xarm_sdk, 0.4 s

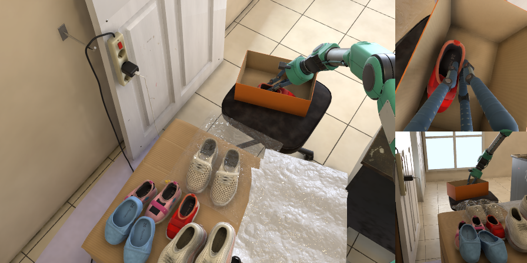R 769 -654 37, 54 22 -81, 84 -22 49, 14. Camera 378 392 1479, 31 -41 -86, -81 -58 -1
arm.set_servo_cartesian([768.9, -654.3, 36.9, 148.9, -18.0, 85.6])
arm.set_gripper_position(95)

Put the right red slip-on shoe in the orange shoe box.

arm.set_servo_cartesian([768.6, -654.2, 35.7, 148.7, -18.1, 85.8])
arm.set_gripper_position(198)
